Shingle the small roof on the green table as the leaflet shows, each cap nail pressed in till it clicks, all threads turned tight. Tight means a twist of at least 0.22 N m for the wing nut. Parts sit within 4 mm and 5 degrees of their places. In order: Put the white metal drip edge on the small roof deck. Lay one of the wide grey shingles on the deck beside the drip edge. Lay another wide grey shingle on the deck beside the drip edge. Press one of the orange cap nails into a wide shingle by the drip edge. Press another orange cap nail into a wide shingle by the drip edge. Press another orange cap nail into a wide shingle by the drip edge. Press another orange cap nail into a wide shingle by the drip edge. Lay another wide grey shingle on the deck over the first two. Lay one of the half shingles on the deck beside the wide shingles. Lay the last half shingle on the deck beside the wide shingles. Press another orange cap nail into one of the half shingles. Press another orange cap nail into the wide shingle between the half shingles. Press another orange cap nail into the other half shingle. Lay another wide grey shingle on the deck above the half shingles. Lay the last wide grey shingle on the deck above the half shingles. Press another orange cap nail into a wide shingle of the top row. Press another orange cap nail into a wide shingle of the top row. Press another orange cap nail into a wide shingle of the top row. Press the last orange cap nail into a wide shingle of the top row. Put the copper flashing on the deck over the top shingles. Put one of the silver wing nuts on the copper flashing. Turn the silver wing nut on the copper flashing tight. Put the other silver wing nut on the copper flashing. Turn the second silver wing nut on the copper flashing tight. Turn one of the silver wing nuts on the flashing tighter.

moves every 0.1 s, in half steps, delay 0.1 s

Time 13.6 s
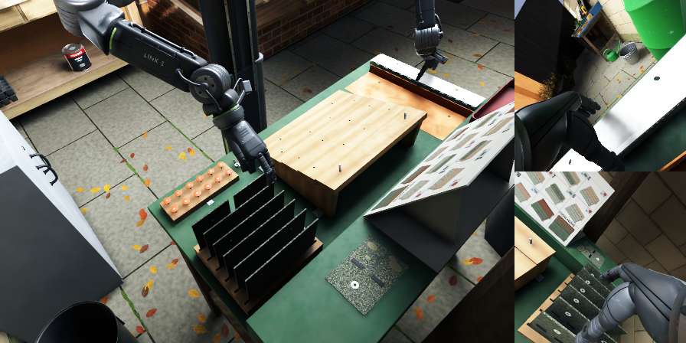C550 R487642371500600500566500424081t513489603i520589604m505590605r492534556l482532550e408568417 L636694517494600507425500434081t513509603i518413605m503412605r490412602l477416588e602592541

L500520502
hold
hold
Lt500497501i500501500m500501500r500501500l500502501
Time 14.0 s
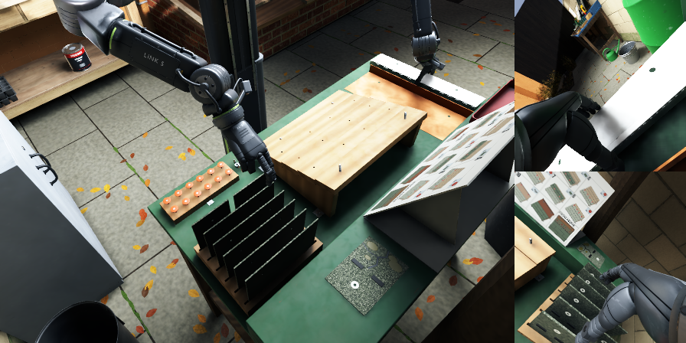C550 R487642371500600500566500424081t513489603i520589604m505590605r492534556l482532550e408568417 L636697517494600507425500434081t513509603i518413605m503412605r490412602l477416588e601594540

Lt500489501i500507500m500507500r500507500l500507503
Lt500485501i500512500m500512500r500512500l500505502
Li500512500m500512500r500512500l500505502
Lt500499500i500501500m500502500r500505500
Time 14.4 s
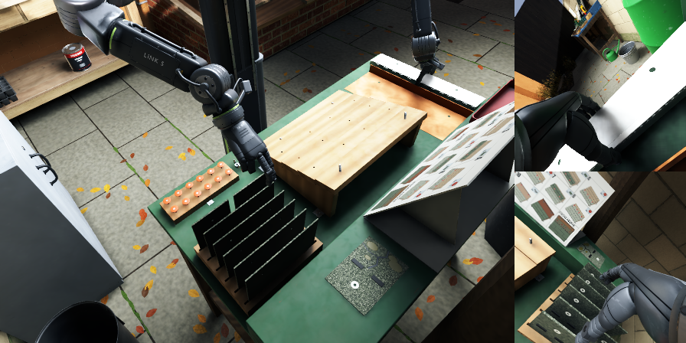C550 R487642371500600500566500424081t513489603i520589604m505590605r492534556l482532550e408568417 L636697517494600507424500434065t513500604i518423605m503423605r489422602l477425592e601594540

Lt500483500i500506501m500501500r500501500l499499500
Lt501468498i500514501m500503500r500503500
Lt502459494i499520500m500509500r500504500
Lt502462494i499521500r500506501
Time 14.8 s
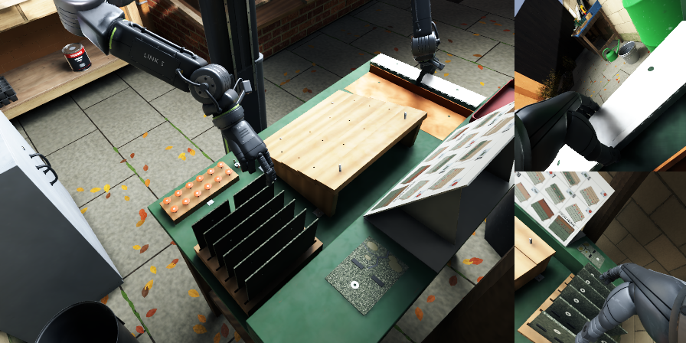C550 R487642371500600500566500424081t513489603i520589604m505590605r492534556l482532550e408568417 L636697517494600507424500434060t513495605i518421605m503424605r489420602l477424591e601594540

L500494502t502463492i499525498m500509499r501508501l500503500
L498486502
L498474502m500506499r501506500
L497462503500502500500t501464493i500520500m500503500r500505500
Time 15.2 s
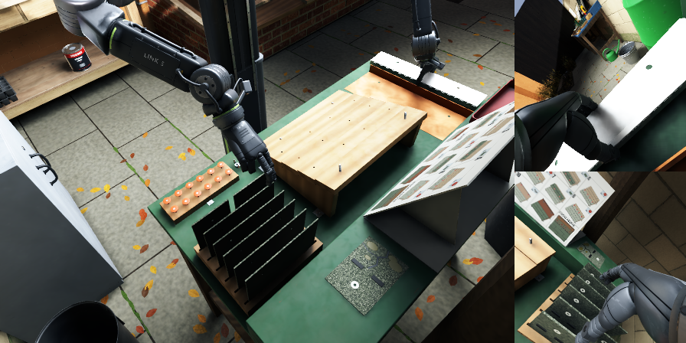C550 R487642371500600500566500424081t513489603i520589604m505590605r492534556l482532550e408568417 L636696517494600507424500434057t514495605i517424604m503428605r490423602l477426591e602593541

L492458506500510500500t500469495i500516500m500501500r500504500
L484460515500522500500t499475497i501513501m500499501
L475466521500534500500t499479498i501512501m500499500r500503500
L468474526500542502500t499480498i501511501l500500501
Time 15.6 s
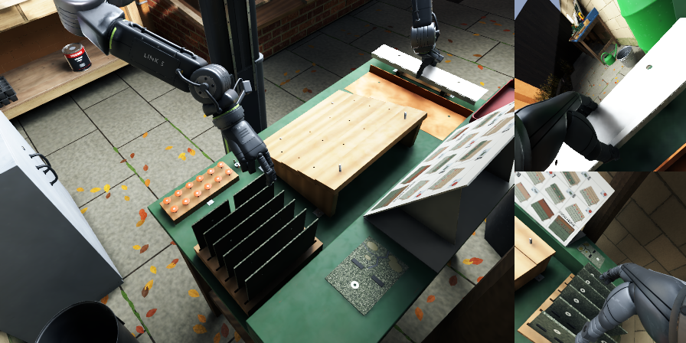C550 R487642371500600500566500424081t513489603i520589604m505590605r492534556l482532550e408568417 L634689518495600508418501443058t513495605i518423605m503426605r490422602l477426591e604587547

L465480527500544502500i500513501e505480561
L465482527500546502500t500477498i499515501m500502500
L463482529500546500500
L463482529500548500500t501476497i500516500e495486567
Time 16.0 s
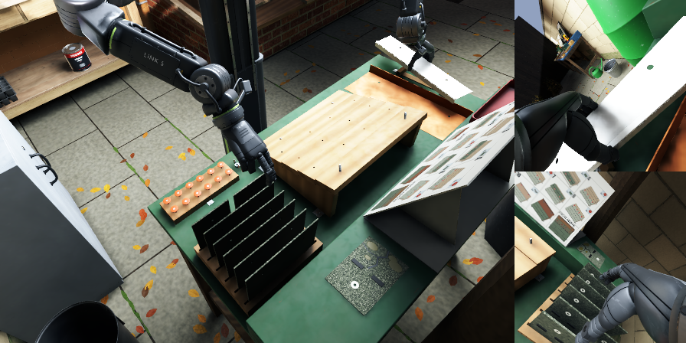C550 R487642371500600500566500424081t513489603i520589604m505590605r492534556l482532550e408568417 L629686523497600509406500467059t512496605i517423605m503426605r490422602l477426592e605583558

L463482529500548500500t501473497i500517500r500505500e491490566
L465484529500546500500e486494573
L465484529500546500500t502474497i500515500
L463482527500546500500
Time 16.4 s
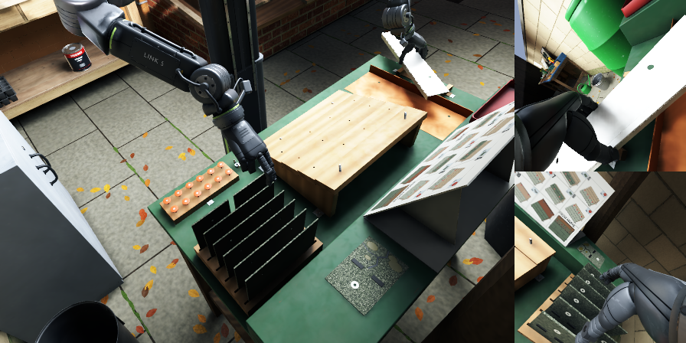C550 R487642371500600500566500424081t513489603i520589604m505590605r492534556l482532550e408569417 L623683527500600510400500494058t512496605i518424605m503427605r490422602l477426592e603581570

L458480521500548500500t502475497i500514500m500501500
L449480515500548500500t502476498
L439480505498546498500t502477498i499512501
L431480495497546495500t501479498m500499500
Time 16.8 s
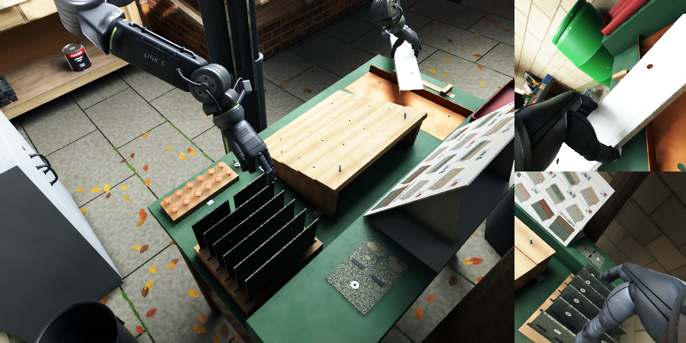C550 R487642371500600500566500424081t513489603i520589604m505590605r492534556l482532550e408569417 L615680530503599510402501522058t513496605i518423605m503427605r490422602l477426592e601578578

L426478490495546495500r500504500l500499499
L423478487497546495500t501478498i500515501m500501500
L423478487497546495500t501476497i500516500
L423478485495546493500t501474497i500517500m500503500e486506524
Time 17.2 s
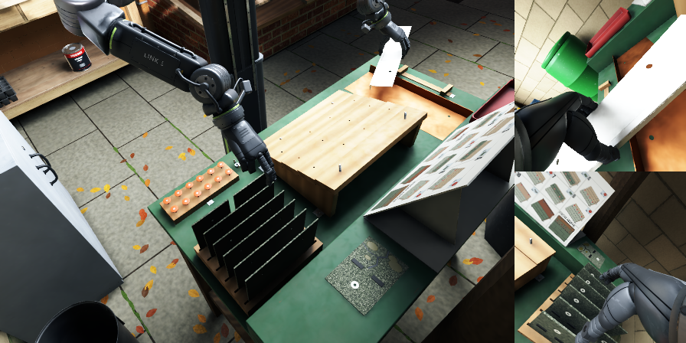C550 R487642371500600500566500424081t513489603i520589604m505590605r492534556l482532550e408569417 L601676527510599506414505551059t513496605i518423605m503426605r490422602l477427592e599578582

L419480478495542493500m500502500r500505500e489516514
L413484466494536492500t500476498i500513501m500501500e495528493
L407488448494530492500t500477498e503542468
L400494434492524492500t500478498i500512501m500499500l499497499e501566449
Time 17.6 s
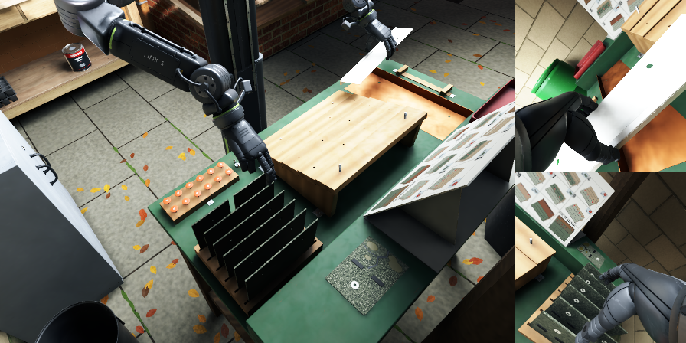C550 R487642371500600500566500424081t513489603i520589604m505590605r492534556l482532550e408569417 L589674522515599501426511566059t513496605i518423605m504427605r490422602l477427592e598582582

L394496423490518492500i500514500e493586441
L391498418490514492500t501476497i500515500m500501499e477602446
L393500419490514492500t501475497i500516500m500502500e446618478
L398500424490512492500e416626510
